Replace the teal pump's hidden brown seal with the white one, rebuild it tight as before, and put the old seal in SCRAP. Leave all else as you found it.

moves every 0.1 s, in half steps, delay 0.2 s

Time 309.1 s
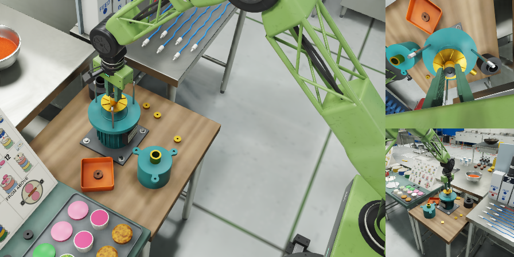C551 R468749468500600500427500569023e543606431

R500498500500578500500
R501498501500578500500
R501498501499574499500
R500498500499546499500
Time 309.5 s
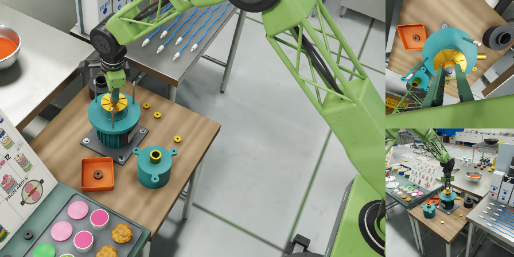C551 R468749468499600500480500598023e543605431

hold
R500496500500502500500
hold
hold
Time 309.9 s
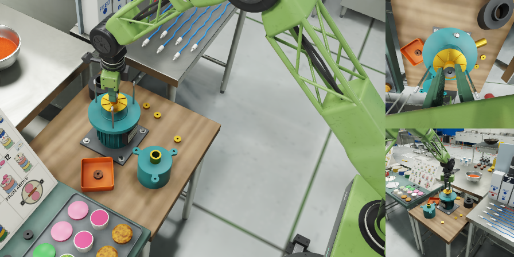C551 R468749468500600500508500600023e543606431

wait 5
R500496500500500500511
hold
hold
hold
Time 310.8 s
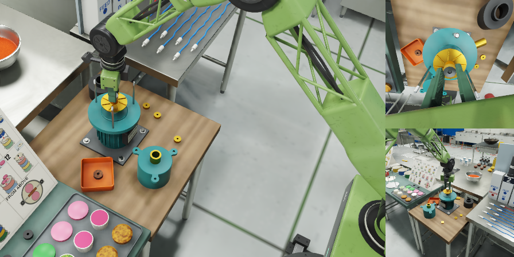C551 R468748468499600500508500600034e543605431

R501500499500492500500
R501500499500478500500
R500502500500458500500
R500502500500436500500
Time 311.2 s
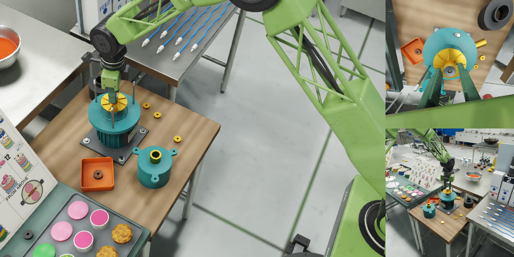C551 R468748468500600500500500600034e543605430

R500500500500424500500
R500500500500420500500
R500500500500420500500
R500500500500420500500
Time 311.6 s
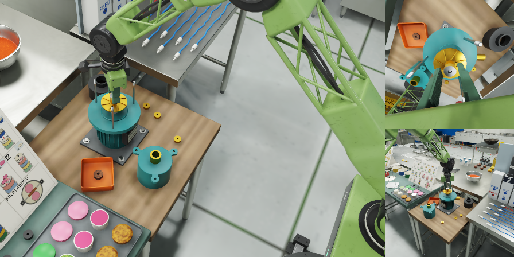C551 R468749468500600500448500586034e543605431

R500500500500420500500
R500502500500422500500
R500500500500422500500
R500498500500420500500
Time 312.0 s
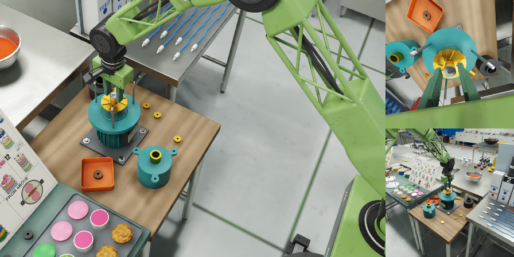C551 R468749468500600500409500541034e543605431

R500500500500420500500
R500500500500420500500
R500500500500420500500
R500500500500420500500
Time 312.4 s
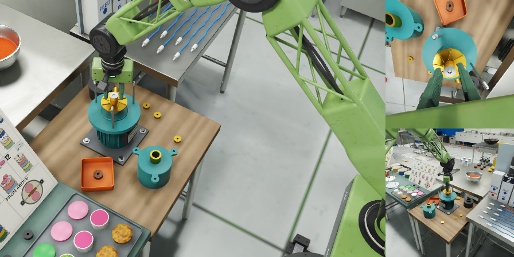C551 R468749468500600500402500481034e543605430

R500500500500420500500
R500500500500422500500
R500500500500422500500
R500500500500420500500
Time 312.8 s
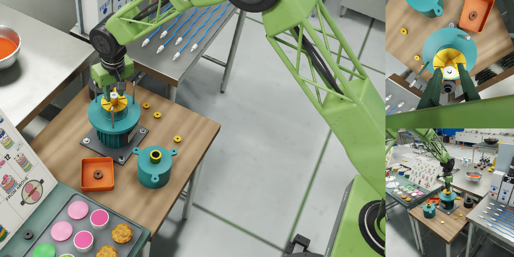C551 R468749468500600500431500428034e543605430

R500500500500420500500
R500500500500420500500
R500500500500420500500
R500500500500420500500
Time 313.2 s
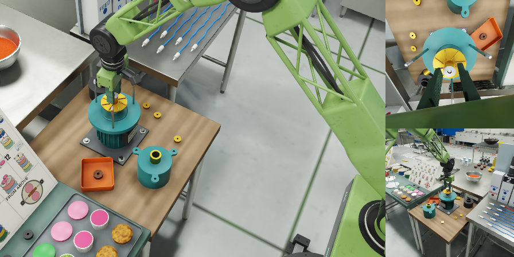C551 R468749468500600500485500401034e543605430

R500500500500420500500
R500500500500420500500
R500500500500422500500
R500500500500422500500
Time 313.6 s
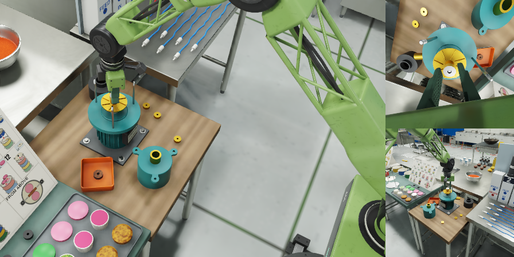C551 R468749468500600500545500410034e543605430

R500500500500420500500
R500500500500420500500
R500500500500420500500
R500500500500420500500
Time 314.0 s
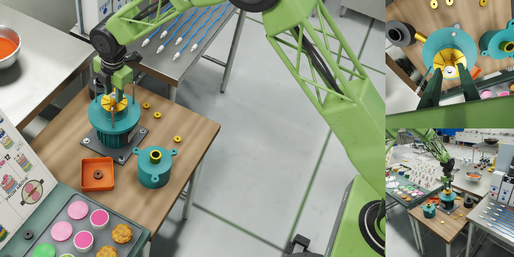C551 R468749468500600500588500452034e543605430

R500500500500420500500
R500500500500420500500
R500500500500422500500
R500500500500422500500
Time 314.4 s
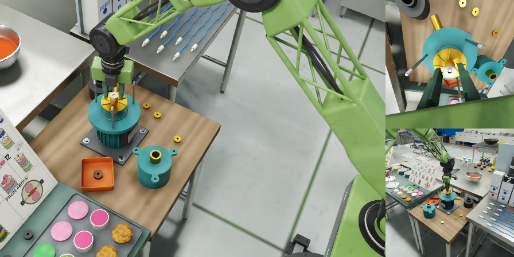C551 R468749468500600500599500511034e543605430

R500500500500420500500
R500500500500436500500
R500500500500468500500
hold
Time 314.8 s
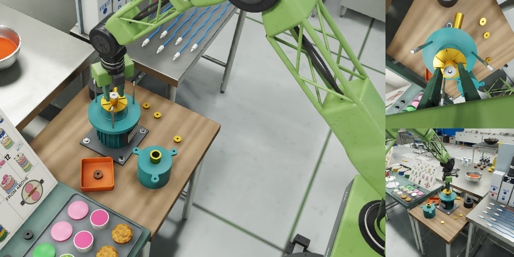C551 R468749468500600500578500562034e543605430

hold
R500500500500500500466
hold
hold
